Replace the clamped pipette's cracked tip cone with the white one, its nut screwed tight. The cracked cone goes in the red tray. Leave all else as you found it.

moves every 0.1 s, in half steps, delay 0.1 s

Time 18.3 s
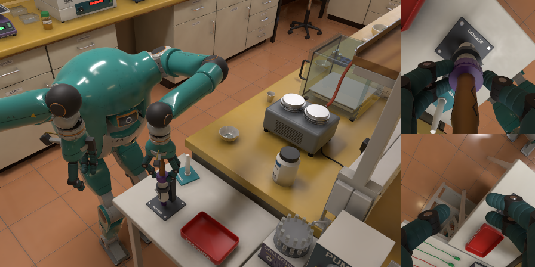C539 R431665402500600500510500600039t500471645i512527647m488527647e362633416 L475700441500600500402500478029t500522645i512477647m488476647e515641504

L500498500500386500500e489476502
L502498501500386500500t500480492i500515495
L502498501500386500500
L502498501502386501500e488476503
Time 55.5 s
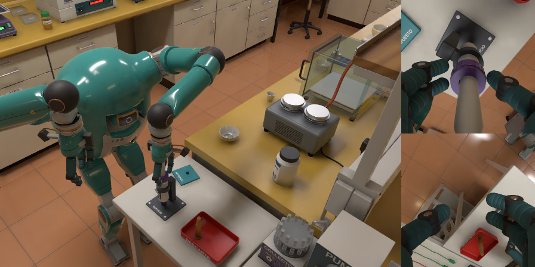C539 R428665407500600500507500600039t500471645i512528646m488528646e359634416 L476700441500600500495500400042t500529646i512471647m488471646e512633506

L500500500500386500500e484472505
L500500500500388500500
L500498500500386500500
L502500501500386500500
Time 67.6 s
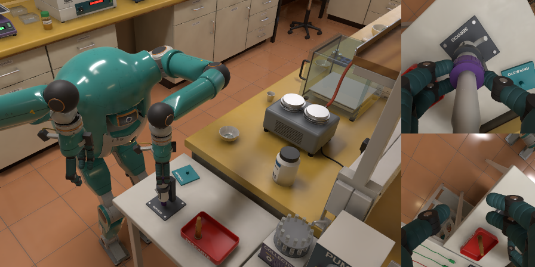C539 R428665407499600500507500600039t500471645i512528646m488528646e359634416 L476700442500600500513500599028t500523645i512477646m488479646e517649503

L499502502502578501500t500492497i500508498m500506498
L499502502500532500500t500501500i500500501m500499500
Lt500502500i500499500m500499500
L499502502500498500500t500503500i500498500m500498500
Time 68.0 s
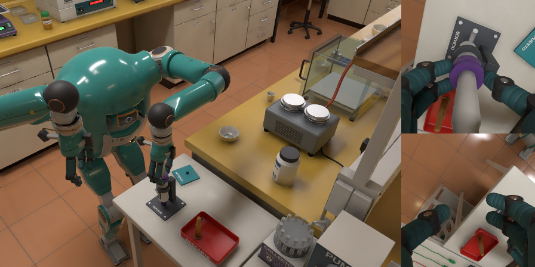C539 R428665407500600500507500600039t500471645i512528646m488528646e359634416 L476700441500600500546500589032t500525645i512475647m488477646e518650503

L498502503502466501500t500504500i500497499m500497500
L498502503502422501500t500503500e499486502
L497500500501396498500t500501500m500498500
L498500499501390498500m500498500
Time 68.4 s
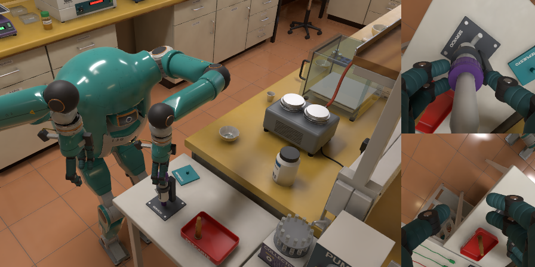C539 R428665407500600500507500600039t500471645i512528646m488528646e359634416 L476701442500600501488499599039t500528645i512472646m488474646e517648503

L498500499500392500500t500501500
L500500500500392500500t500500501i500501500m500501500e498480506
L500500500501424498500t500496500i500504500m500505500
L500500500500470500500t500496500
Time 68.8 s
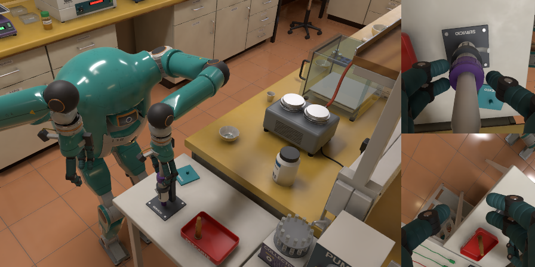C539 R428665407500600500507500600039t500471645i512528646m488528646e359634416 L476701442500600501432499574037t500528645i512473646m488474646e516645504

L500500500500494500500t500495500i500504500m500505500
Lt500496500i500504500m500501500
Lt500499500i500501500m500501500
Lt500489496i500508498m500509497
Lt500479492i500516495m500517495
L500502500500512500500t500474489i500520493m500521493
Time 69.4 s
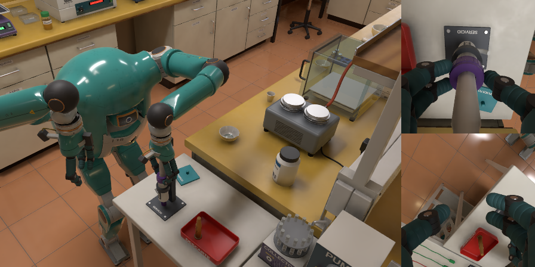C539 R428665407500600500507500600039t500471645i512528646m488528646e359634416 L476701442500600501430499572030t500524645i512476646m488478646e516645504

L502500501500528500500m500519493
L502500501500536500500i500520493m500519493
L503500500499538502500
L501500498499538502500t500476490i500519494m500518494
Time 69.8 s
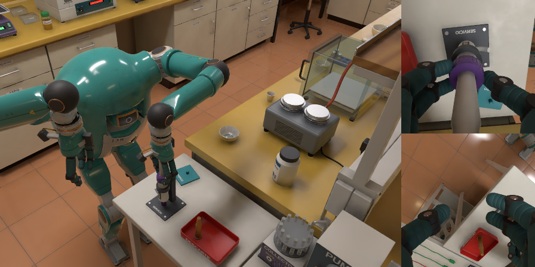C539 R428665407500600500507500600039t500471645i512528646m488528646e359634416 L476701442500600501449499586028t500523645i512477646m488480646e517646504

L498500499500538500500m500516495
L498500499500538500500t500477491m500514495
L497500500499538502500t500478491
L496500499499532502500i500519494m500513496
